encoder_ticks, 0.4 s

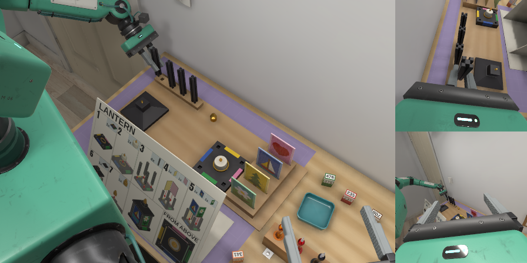R joints -4 44 43 133 -58 71 -30, 394 -328 472, 47 88 -7, 88 -47 1, 110. L joints 45 80 -73 97 -47 49 -90, 491 406 106, 17 -71 -68, -97 -23 0, 15. Torso joints 695. Camera 145 -396 1035, 28 47 -84, 82 -57 -5
2008,2546,2538,3563,1383,2861,1708,110,2559,2962,1213,3157,1518,2606,1019,15,695

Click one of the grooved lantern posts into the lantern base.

2009,2546,2536,3562,1382,2861,1708,110,2574,2997,1220,3326,1422,2534,1182,0,695
